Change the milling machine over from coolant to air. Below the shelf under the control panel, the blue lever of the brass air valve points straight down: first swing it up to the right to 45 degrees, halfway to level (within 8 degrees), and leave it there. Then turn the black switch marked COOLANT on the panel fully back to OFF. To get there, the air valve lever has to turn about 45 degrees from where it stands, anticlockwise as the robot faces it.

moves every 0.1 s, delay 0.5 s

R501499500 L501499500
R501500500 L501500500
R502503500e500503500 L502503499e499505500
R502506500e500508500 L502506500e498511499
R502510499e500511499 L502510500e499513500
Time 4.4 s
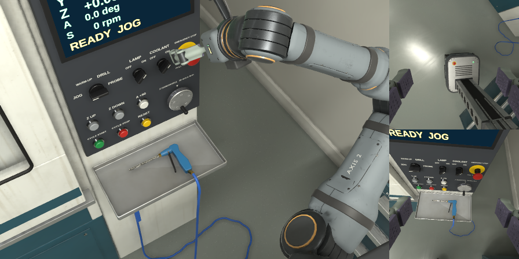C554 R503641401461566564584497554106e594647371 L439687203483595527524478594106e509664143

R501514499e500514499 L501514499e500515500
R502518499e500519499 L501518499e500519500
R502522500e500523500 L501522499e499525500
R502525500e499528503 L502525500e496534499
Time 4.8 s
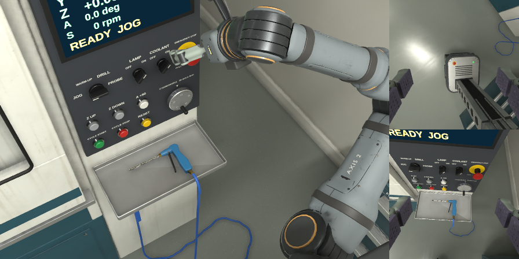C554 R503642401461566564584497554106e593648371 L439688203483595527524478594106e509665143

R501529500e497533508 L502529500e487551499
R501530500e496534508 L501530500e485553499
R501529500e497532505 L501528499e490544500
R501527500e499528501 L501527499e497532500
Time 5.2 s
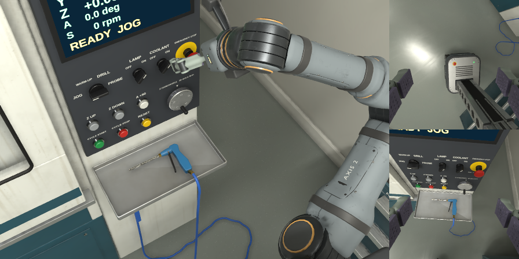C554 R503648400461566564584497554106e593654371 L439695203483595527524478594106e509672143

R502525499e501525499 L503525499e501524500
R503524499e501524499 L503525499e501525500
R503524499e500525499 L502525499e500525500
R501526500e499526501 L501526499e498529500
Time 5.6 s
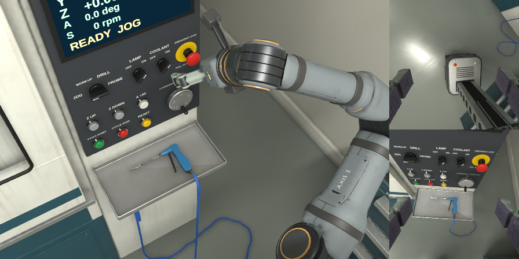C554 R503659401461566564584497554106e592666374 L439705203483595527524478594106e505689143

R500526500e499527502 L501526500e498530500
R501525500e500525500 L501525500e500526500
R502524500e501524498 L502524500e503521500
R503524500e501525499 L502525499e502523500
